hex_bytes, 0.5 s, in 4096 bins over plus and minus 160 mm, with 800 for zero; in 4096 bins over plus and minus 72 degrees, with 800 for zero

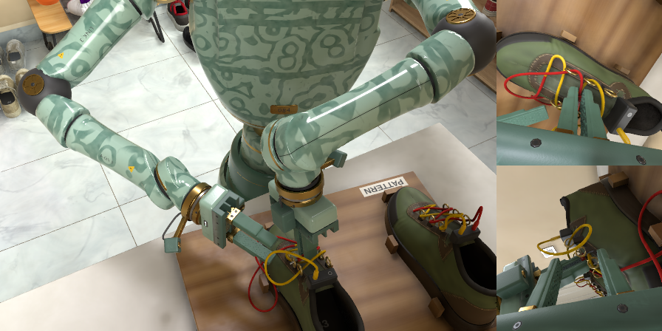R 35 722 457, 81 7 -58, -2 100 9, 46. L 97 717 450, 15 97 -19, 51 -24 -82, 6. Base. Camera 862, 0 75 66, 100 -1 0

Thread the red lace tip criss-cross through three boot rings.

80080080080080080095B7E480E8037E77ED855FFF800800800
